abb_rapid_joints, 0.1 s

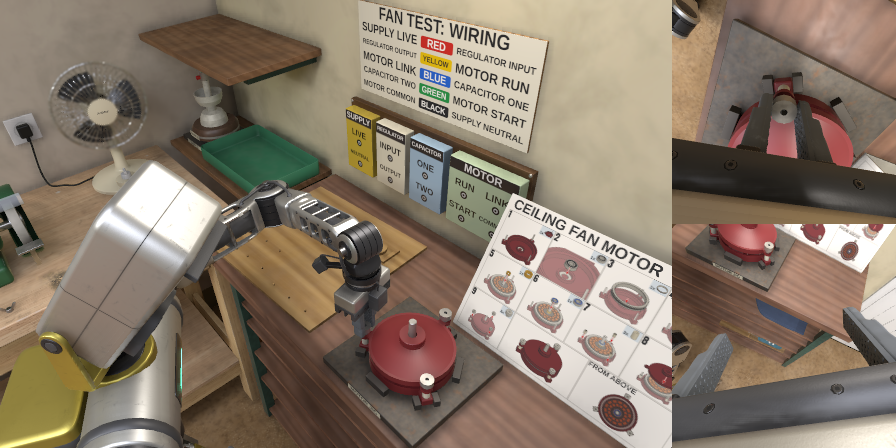R joints 103 113 -50 144 -52 69 -26, 269 -259 263, 66 46 -59, 74 -52 42, 110. L joints 91 35 -78 103 -87 101 -165, 429 121 87, 0 0 -100, 80 60 0, 23. Torso joints 357. Base. Camera 267 -515 831, 15 78 -60, 97 -24 -7
T_ROB_R: MoveAbsJ [102.7,113.4,-49.7,143.6,-52.1,68.9,-25.7], vmax, fine, tool0;
T_ROB_R: g_MoveTo 110.0;
T_ROB_L: MoveAbsJ [90.6,34.6,-78.4,102.6,-87.0,101.5,-164.6], vmax, fine, tool0;
T_ROB_L: g_MoveTo 22.9;
Set_torso [357.2];
Set_base [0.0,0.0,0.0];

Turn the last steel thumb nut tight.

T_ROB_L: MoveAbsJ [90.6,34.6,-78.4,102.6,-87.0,101.4,-164.2], vmax, fine, tool0;
T_ROB_L: g_MoveTo 32.9;
